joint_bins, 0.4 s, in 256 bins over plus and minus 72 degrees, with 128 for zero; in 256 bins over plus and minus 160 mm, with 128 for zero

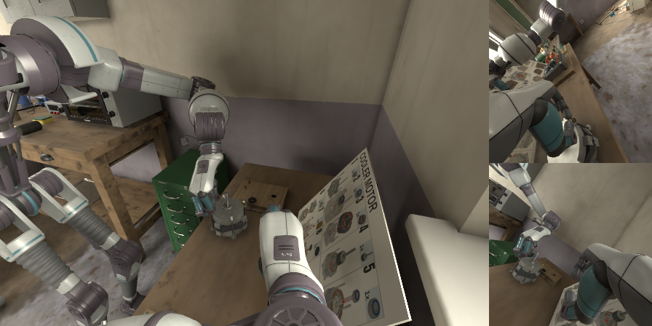R joints 76 30 -42 72 119 -80 -76, 771 -64 169, -9 56 -82, -14 81 57, 19, tips 24 31 133, 25 86 135, 8 54 93. L joints 78 56 -70 124 71 -54 -25, 558 90 79, 19 3 -98, -9 100 1, 0, tips 25 -46 133, 27 -71 136, 9 -55 80. Torso joints 458. Base. Camera 811 -359 535, -27 82 -51, 96 28 -4

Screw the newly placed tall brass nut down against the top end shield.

128 128 128 128 128 128 128 41 128 128 128 128 128 128 128 128 128 134 121 127 113 166 109 63 0 128 131 129 128 125 129 128 128 127 128 128 128 128
